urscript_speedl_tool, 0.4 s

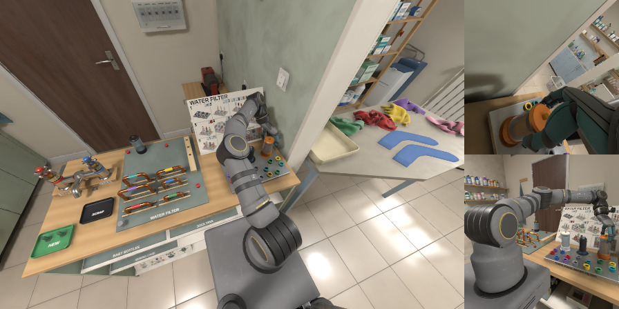R 189 568 553, -1 100 0, 76 1 -65, 57, tips 12 5 105, 17 75 106, 3 74 106. Base. Head -19 51. Camera 1544, 0 78 63, 100 0 0

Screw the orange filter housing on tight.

speedl(in_tool([-0.004, 0.000, -0.001, 0.00, 0.01, -2.02]), a=5)
rq_move(63)
set_thumb([0.002, 0.000, 0.000])
set_index([0.000, -0.004, 0.000])
set_middle([0.000, -0.005, 0.002])
set_base([0.000, 0.000, 0.000])
set_head([0.00, 0.00])
